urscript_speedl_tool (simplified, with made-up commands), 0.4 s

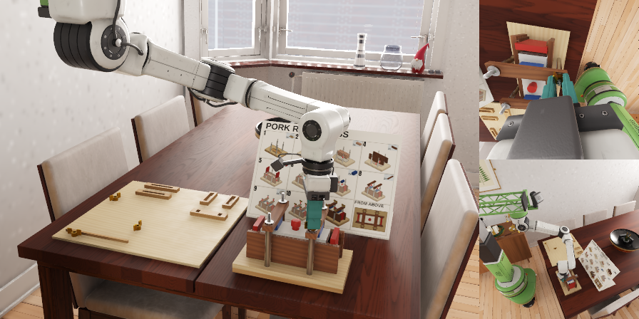R 177 529 1076, 0 100 0, -1 0 -100, 16. Base. Camera 694, 1 33 94, 100 -2 0

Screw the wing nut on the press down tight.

speedl(in_tool([0.000, 0.000, 0.001, 0.00, 0.00, 0.52]), a=5)
rq_move(254)
set_base([0.000, 0.000, 0.000])
